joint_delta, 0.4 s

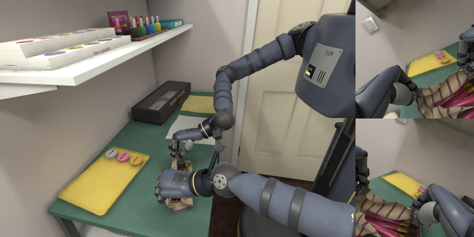R joints 63 8 -96 88 2 -75 110, 589 91 547, 39 22 -90, 92 -15 36, 0, tips 14 40 124, 18 52 126, 4 49 126, -12 47 122, -28 49 109. L joints 37 56 -57 100 28 -27 56, 605 235 549, 31 -30 -90, -93 11 -36, 0, tips 16 -40 125, 17 -50 125, 4 -48 126, -13 -47 122, -28 -49 109. Torso joints 730. Base. Camera 524 623 1021, 8 -86 -50, -100 -6 -6

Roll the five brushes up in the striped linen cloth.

R536504535441655577411500t504524490i501482493m501493496r500500500l500500500 L641463402420709428365500t501475489i502514494m500508496r500500500l500500500 B500500500
